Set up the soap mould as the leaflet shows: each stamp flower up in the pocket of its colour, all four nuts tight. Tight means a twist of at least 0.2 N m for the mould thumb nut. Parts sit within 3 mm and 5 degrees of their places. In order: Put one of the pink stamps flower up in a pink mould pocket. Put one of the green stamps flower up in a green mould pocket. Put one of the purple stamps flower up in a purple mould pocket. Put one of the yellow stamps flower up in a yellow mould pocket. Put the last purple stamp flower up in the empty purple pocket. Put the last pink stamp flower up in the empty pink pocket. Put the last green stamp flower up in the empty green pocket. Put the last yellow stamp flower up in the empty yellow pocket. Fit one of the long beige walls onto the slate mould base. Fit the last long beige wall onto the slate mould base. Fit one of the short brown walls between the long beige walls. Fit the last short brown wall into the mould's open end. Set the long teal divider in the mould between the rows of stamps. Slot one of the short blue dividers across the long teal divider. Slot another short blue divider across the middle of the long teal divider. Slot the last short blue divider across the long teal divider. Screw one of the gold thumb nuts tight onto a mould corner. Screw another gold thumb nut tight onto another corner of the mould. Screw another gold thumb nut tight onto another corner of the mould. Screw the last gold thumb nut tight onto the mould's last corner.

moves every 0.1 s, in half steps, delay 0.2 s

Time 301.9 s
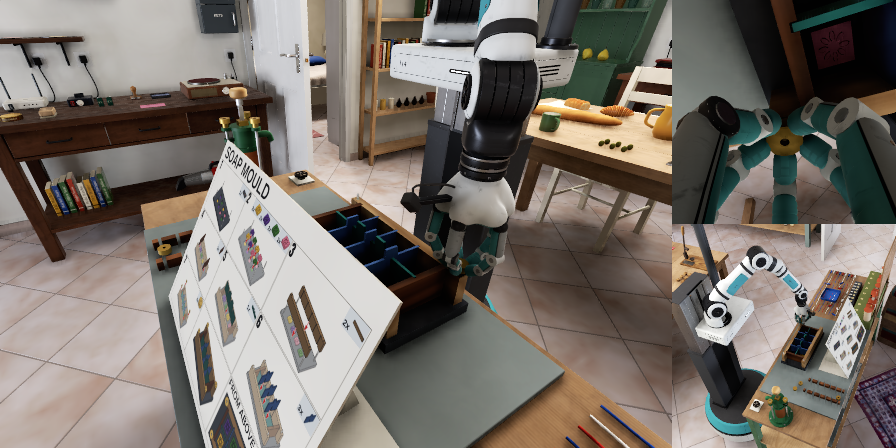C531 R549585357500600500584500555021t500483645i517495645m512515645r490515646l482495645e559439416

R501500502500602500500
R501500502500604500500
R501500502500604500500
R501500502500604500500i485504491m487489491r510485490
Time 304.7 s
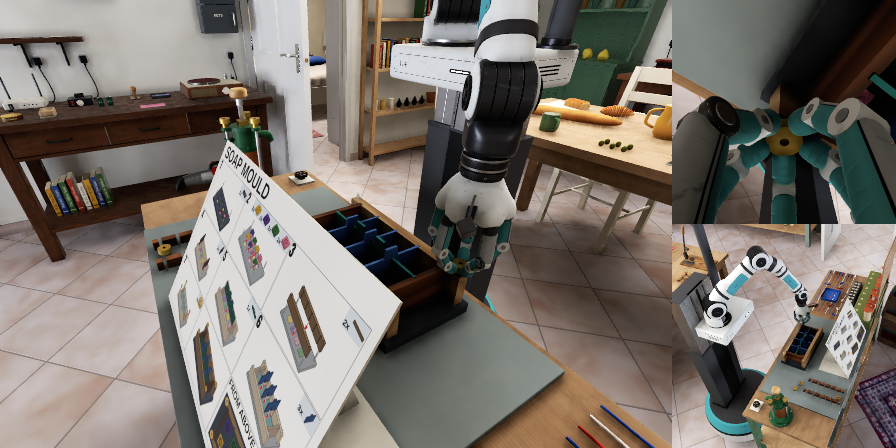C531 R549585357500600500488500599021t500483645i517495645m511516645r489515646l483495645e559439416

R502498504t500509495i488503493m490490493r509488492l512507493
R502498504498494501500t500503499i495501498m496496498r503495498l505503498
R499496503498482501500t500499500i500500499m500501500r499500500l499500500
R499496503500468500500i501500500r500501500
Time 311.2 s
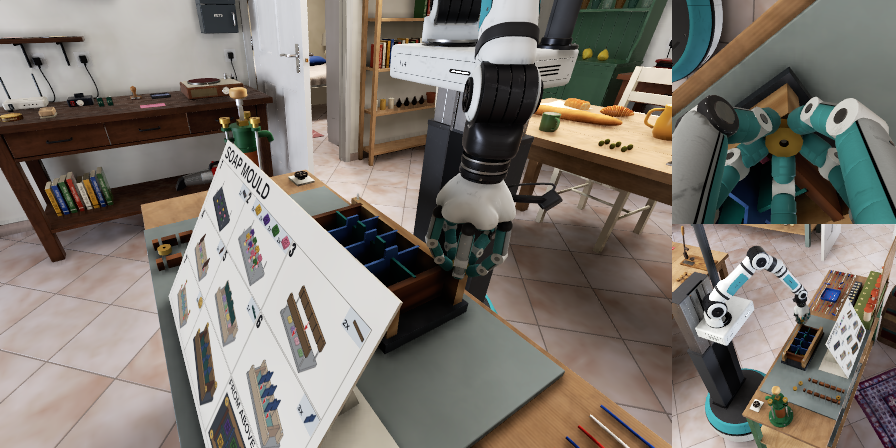C531 R549586357500600500402500478021t500482646i517494646m511515646r489514646l483494646e559440415

R501496502500604500500
R501496502500602500500
R501496502500602500500
R501496502498602501500
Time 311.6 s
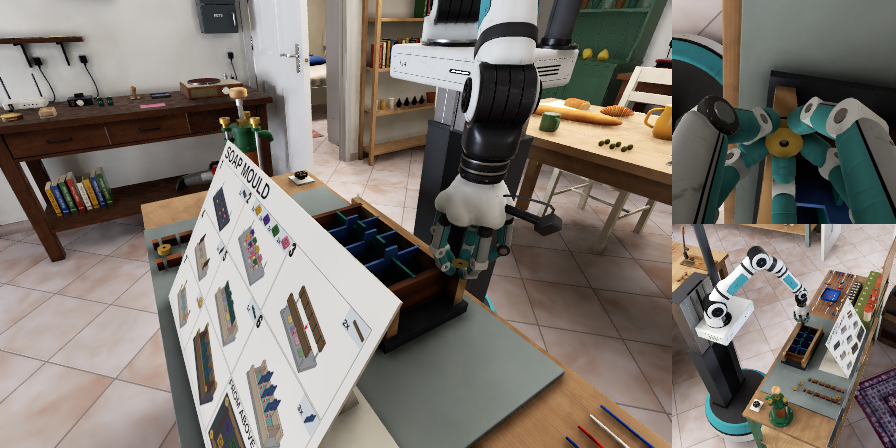C531 R549586357500600500411500545021t500482646i517494646m511515646r489514646l483494646e559440415

R501496502498604501500
R501496502500600500500i484504491m487486489
R501496502500568500500
R501496502500528500500
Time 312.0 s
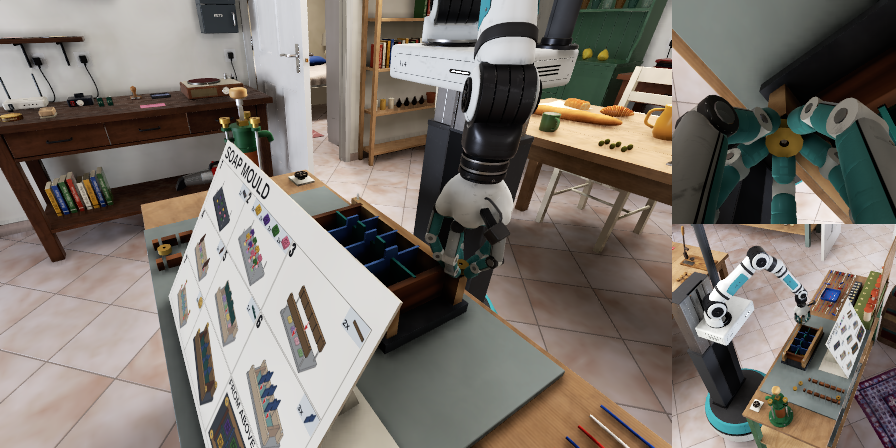C531 R549586357500600500468500595021t500482646i517494646m512515646r490514646l483494646e559440415

Rt500510495i486504492m488488491r509489493l514506492
Rt500507496i489503494m490491493r506492495l511505494
Rt500506497i491502495m492492494r505493496l509504495
R501496502498498501500t500503499i496501498m497496498r502497498l504502498
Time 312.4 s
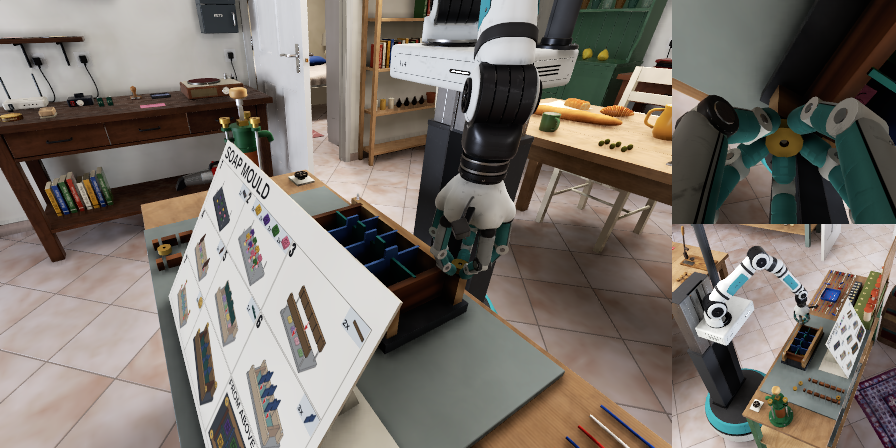C531 R549586357500600500489500599021t500482646i517494646m511515646r489515646l483494646e559440415

R501494502498496501500t500499500i499500500m500499500r500499500l501500500
R501494502500486500500i500499500m501500500r500500499l499500500
R501494502500472500500i500500499r500500499
R501494502500444500500t500499499i500499499m500500499r500501499l499500499
R502496504500416500500t500498500i502499499m501501499r499501499l498500499
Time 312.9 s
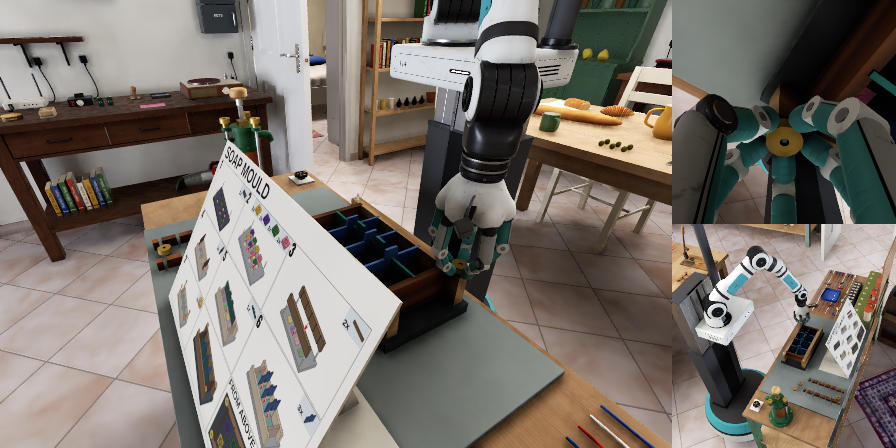C531 R549585357500600500481500598024t500480646i519494647m513517647r488516647l481493647e559439416

R502498504500402500500t500496500i503498499m502503499r499503499l497499499
R500498504500398500500t500498501i503499500
R499498503500398500500t500499500r499502500
R501498502500398500500t500499501m501501501l499499501
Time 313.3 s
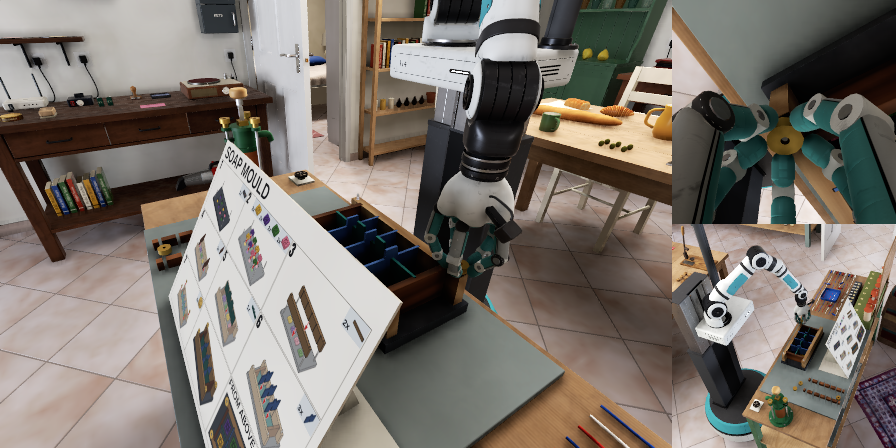C531 R549585357500600500427500568029t500478646i521493645m514518646r487518646l479493646e559439416

R502498504500398500500t500498500i501500501m500501501r499501501l499500501
R502498504500398500500i501500501l499500501
R499498503500398500500r499501501
R501498502500398500500i501500500
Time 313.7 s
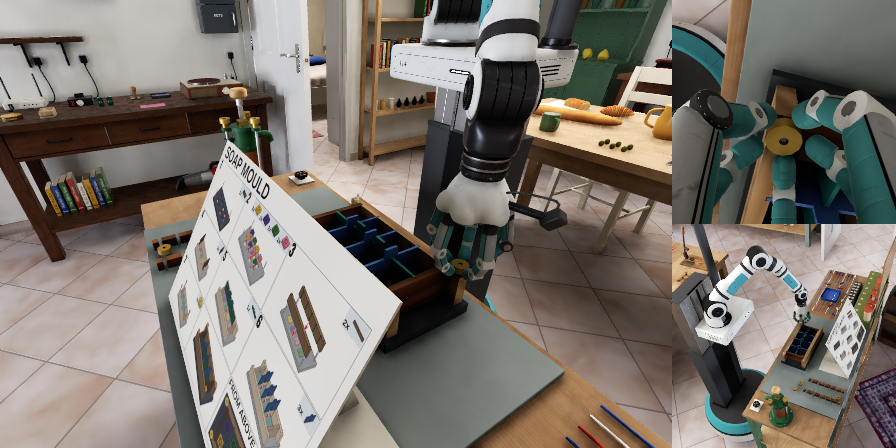C531 R549585357500600500401500487033t500476646i523493646m515520647r486519646l477492646e559439416

R501498502500398500500
R501498502500398500500
R499498503500398500500
R500496504500398500500
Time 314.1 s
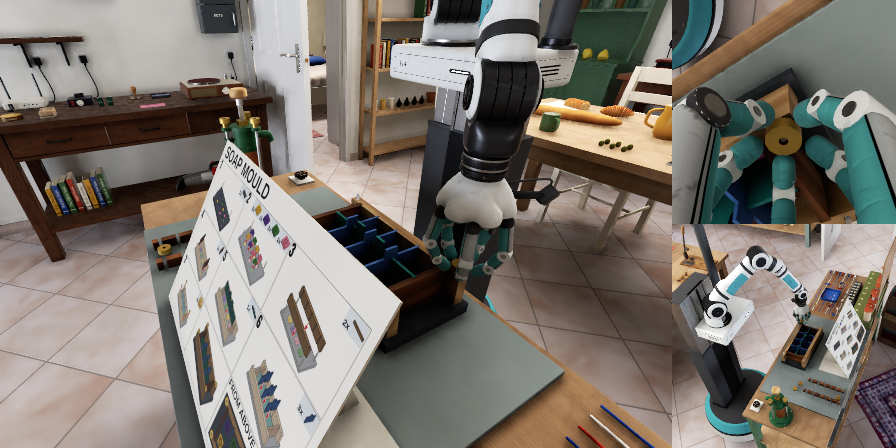C531 R549585357500600500431500428033t500476646i524493646m514520647r485520647l477492647e559439416

R502496504500398500500
R501498502500396500500
R501498502500396500500
R501498502500398500500
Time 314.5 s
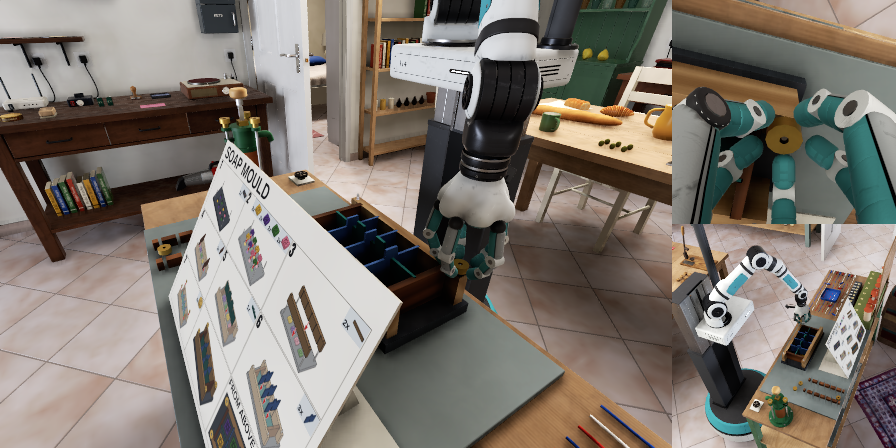C531 R549585357500600500501500400033t500476646i524493646m514520647r485520647l477492647e559439416

R501498502498398501500
R502498504498398501500
R502498504500398500500
R501498502500398500500
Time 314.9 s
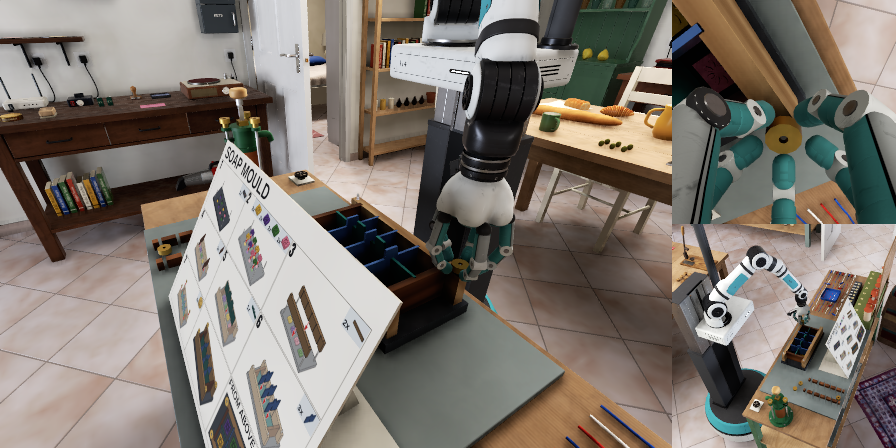C531 R549585357500600500571500430033t500476646i524493646m514520647r485520647l477492647e559439416

R499498503500398500500
R499496503500398500500
R501498502498398501500
R501498502498398501500
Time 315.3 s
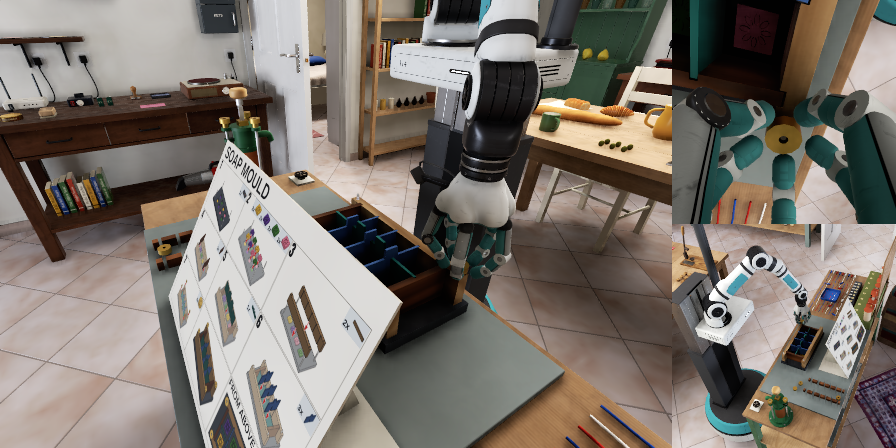C531 R549585357500600500600500510033t500476646i524493646m514520647r485520647l477492647e559439416

R502498504500398500500
R501498502500398500500
R501498502500410500500
R502496504498448501500
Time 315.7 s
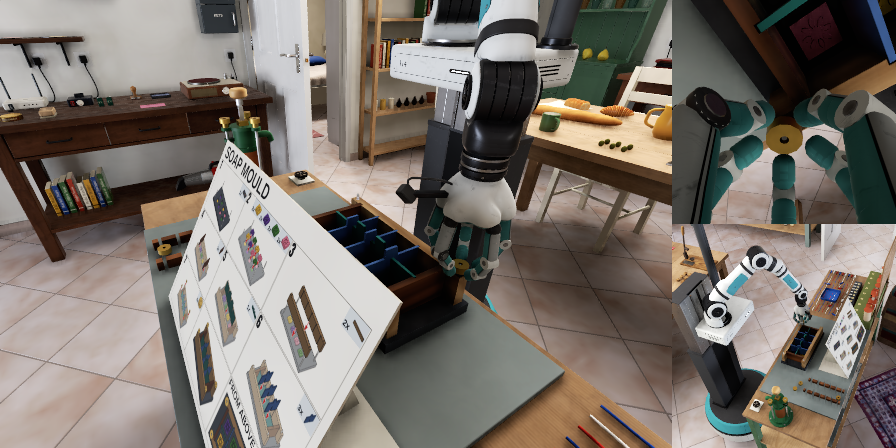C531 R549585357500600500571500570033t500476646i524493646m514520647r485520647l477492647e559439416

hold
R499498503
hold
Rt500501501i498500500m498498500r502498500l502501500
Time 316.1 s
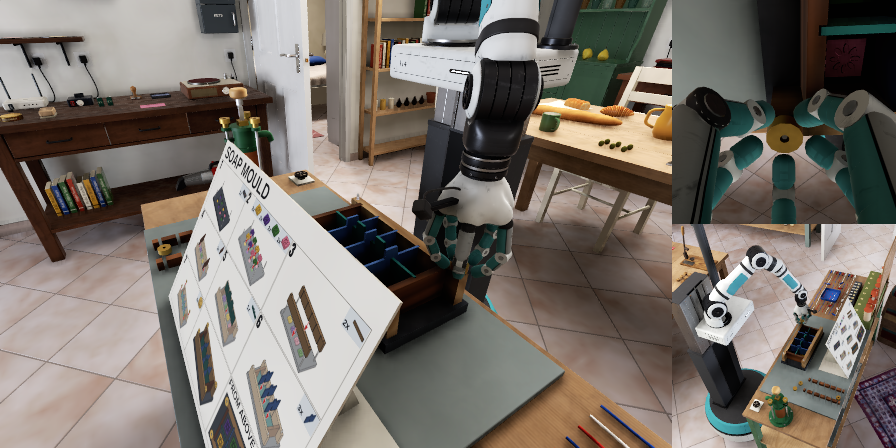C531 R549585357500600499545500589033t500476646i524493646m514520647r485520647l477492647e559439416

R501498502500502500500t500505501i496501500m497496500r503496500l505501500
R501500502500506500500t500504500i496501500m497495500
R502500504500514500500t500506500i496501500m497495500r503496500l505502500
R501500502500532500500t500506500i495501500m497495500r503496500l505502500
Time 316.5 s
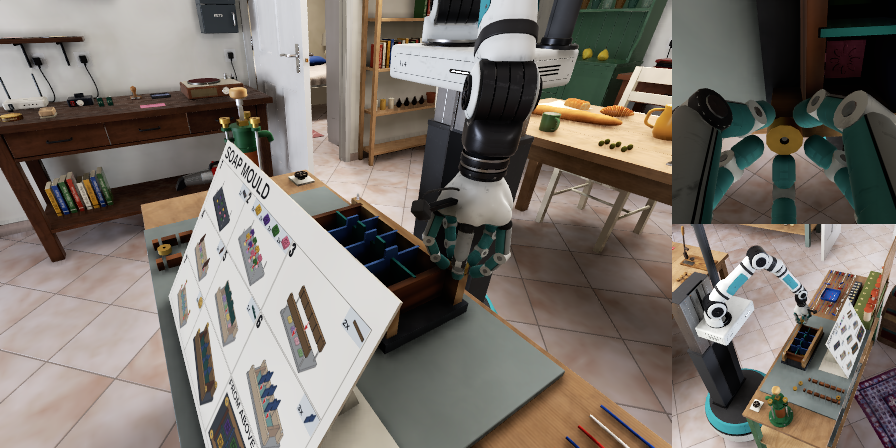C531 R549585357500600500546500589028t500478647i522493646m513518647r487518647l479493647e559439416

R501498502500564500500i495502500m499500499r503496500l500501500
R501500502500590500500t500502499i498501499m497497498r501498499l503500499
R502500504500602500500t500506496i492503495m492491494r505492495l509502495
R502500504500604500500t500510494i487505492m488486491r509487491l516504492
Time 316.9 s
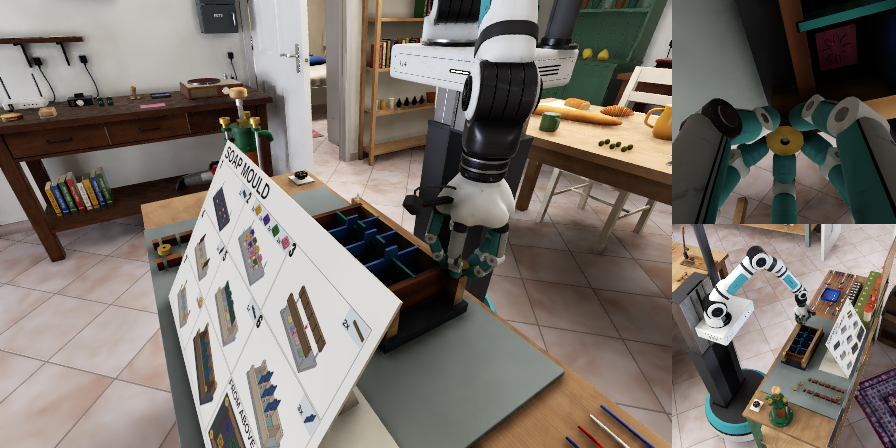C531 R549585357500600500580500559023t500482648i519494648m513516647r489516648l481494647e559439416

R502500504500602500500t500513492i483506490m487484489r511485489l519506489
R501498502500602500500
R501498502500604500500t500513493m487485489
R502498504500604500500
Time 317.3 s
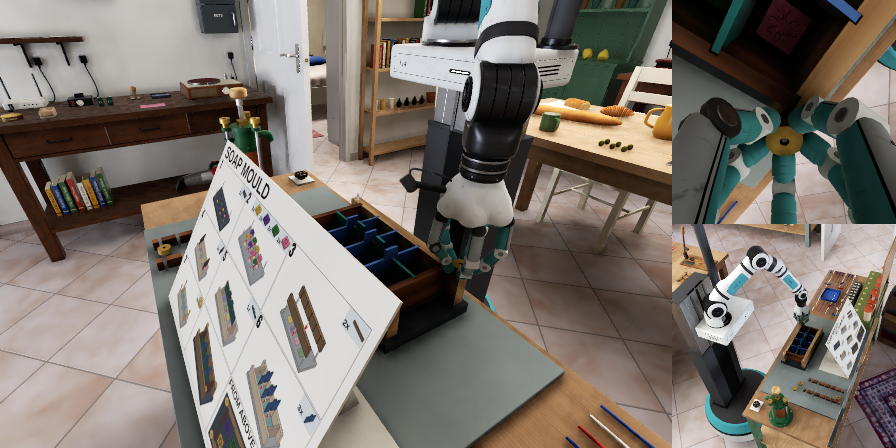C531 R549585357500600500600500495020t500482646i518494646m512514647r490514646l483494647e559439416

R502498504500602500500
R502498504499602498500
R502498504499604498500
R501498502500604500500
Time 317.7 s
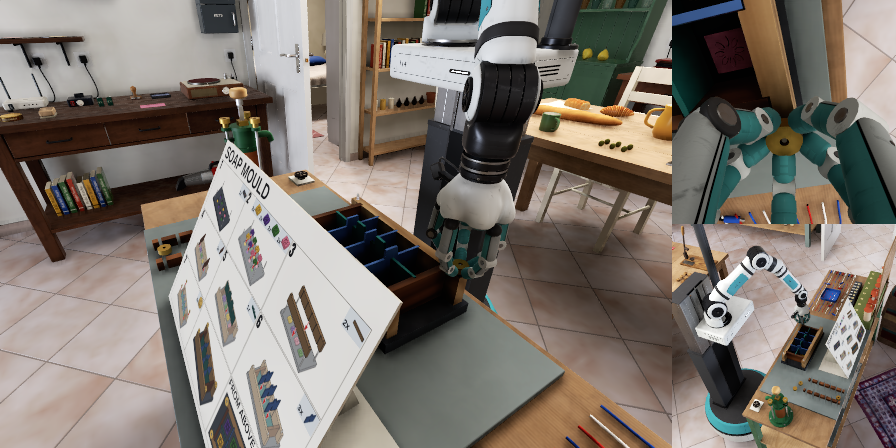C531 R549586357500600500560500420020t500482646i518494646m512514647r490514646l483494647e559439416

R501498502500604500500
R501498502500604500500
R501498502500602500500
R501498502500602500500
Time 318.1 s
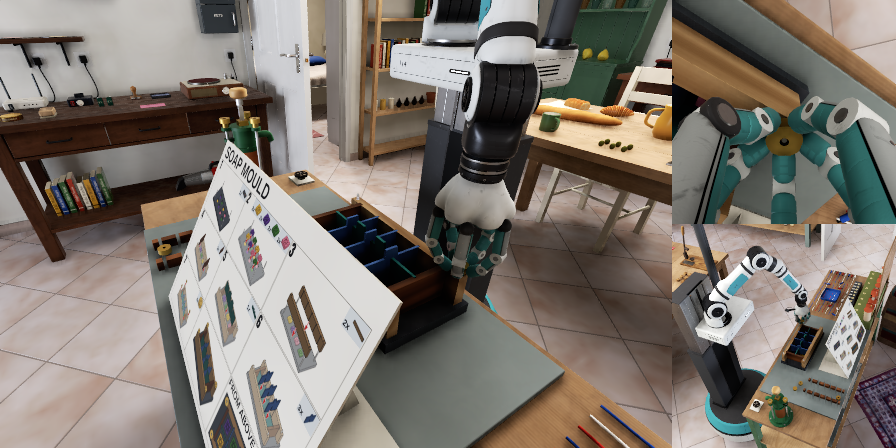C531 R549586357500600500495500400020t500482646i518494646m512514647r490514646l483494647e559440415

R501498502499604498500
R501498502499604498500
R501498502500602500500
R501498502500602500500
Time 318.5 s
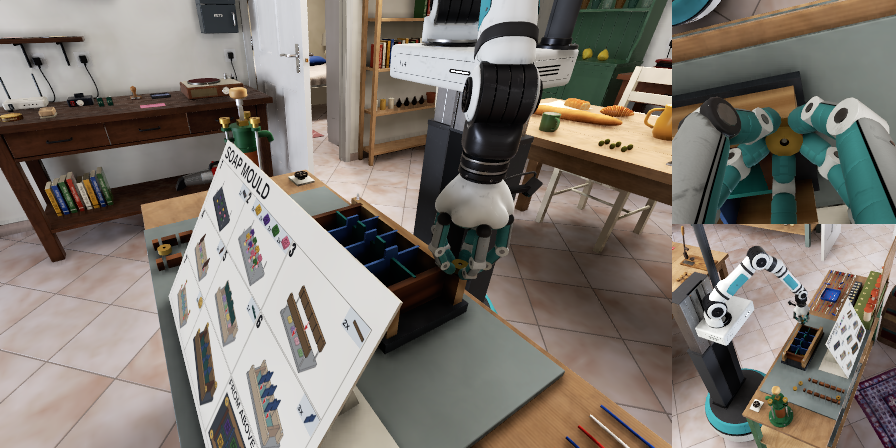C531 R549586357501600500420500440020t500482646i518494646m512514647r490514646l483494647e559440415

R501498502500604500500i484504491m486486489l518506489
R501498502500604500500
R501498502498602501500
R501498502498602501500
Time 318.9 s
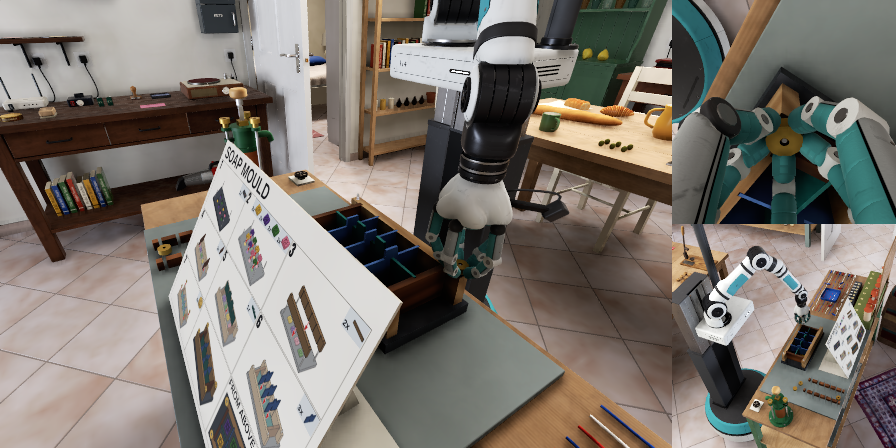C531 R549586357500600500400500504020t500482646i518494646m512514647r490514646l483494647e559440415

R501498502500604500500
R501498502500604500500
R501498502500604500500
R501498502500602500500
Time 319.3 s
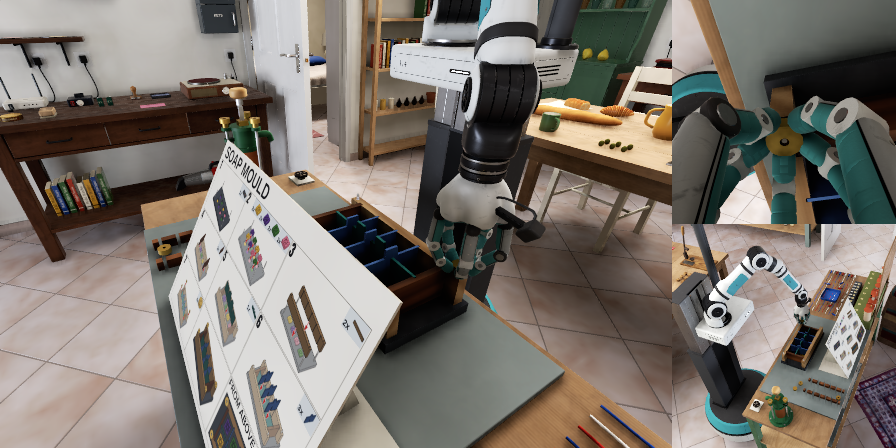C531 R549586357500600500432500573020t500482646i518494646m511514647r490514646l483494646e559440415

R501498502500576500500
R501498502500534500500
Rt500511494i486503492m487488491r509488492l516505491
hold
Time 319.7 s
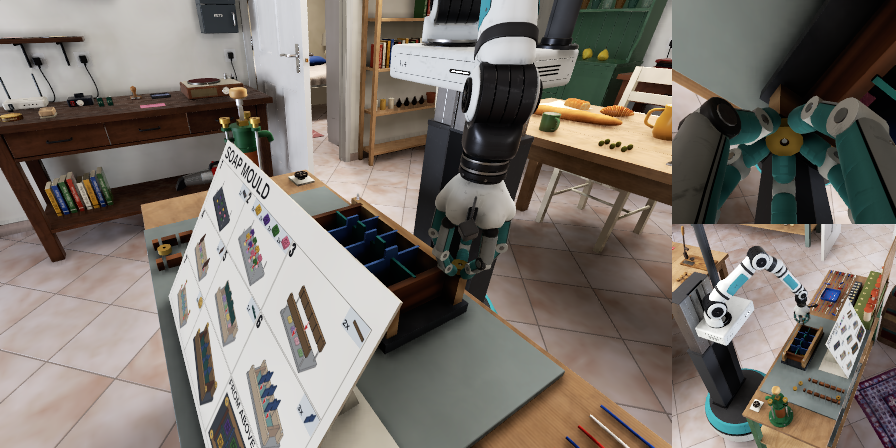C531 R549586357500600500488500599020t500482646i518494646m512514647r490514646l483495646e559440415

Ri487503493m488489492l515505492
R501496502t500505498i493501497m494494497r504494497l507502497
R501496502498496501500t500499500i500500501m500499500r500499500l501500500
R501494502498488501500i501500500m500500499r500501500l499500500
R501494502500476500500m500500499
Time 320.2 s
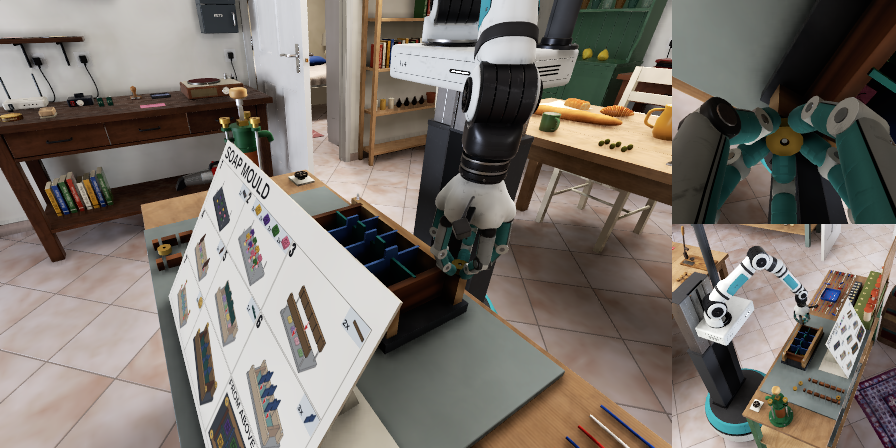C531 R549585357500600500487500599022t500482647i518494647m512515648r489515647l482494647e559439416

R501496502500452500500t500500499i500499499m500500499r500501499l499500499
R499496503500422500500t500498499i501499499m501501499r500501499l499500499
R500496504500402500500t500494500i505498500m504504500r498504499l495498500
R501498502500398500500t500494500m503505499r498505499
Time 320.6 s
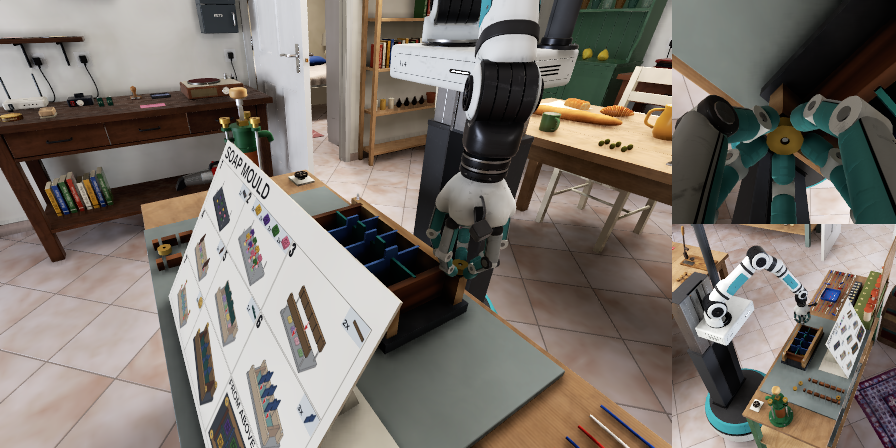C531 R549585357500600500452500588025t500480646i520494646m513516647r487517647l481494647e559439416

R501498502500398500500i503499500m502503500r497504500
R502498504500398500500t500499500r499502500
R500498504500398500500
R499498503500398500500m499500500
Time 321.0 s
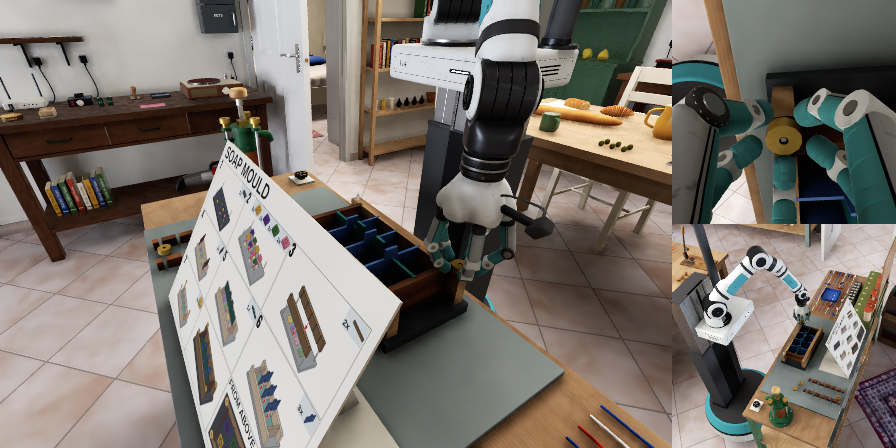C531 R549585357500600500404500529035t500474646i524492646m515520647r485521646l476492647e559439416

R501498502500396500500
R501498502500396500500
R502498504500398500500
R501498502500398500500
